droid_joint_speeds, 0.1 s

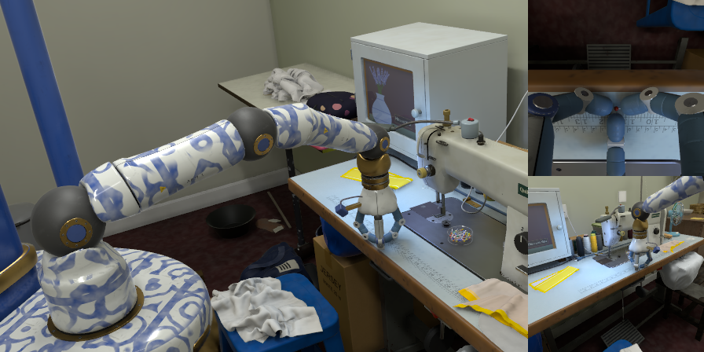R joints -51 77 13 42 -15 63 -42, 423 527 -3, 1 0 -100, -22 98 0, 10, tips 0 -13 132, 12 7 132, -11 6 133. Torso joints 524. Camera 694 -623 696, -39 84 -39, 92 36 -15

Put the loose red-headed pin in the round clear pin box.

[0.00, 0.00, 0.00, 0.00, 0.00, 0.00, 0.00, 0.99, 0.000, 0.012, 0.000, -0.010, -0.010, 0.000, 0.010, -0.006, 0.000, 0.000]
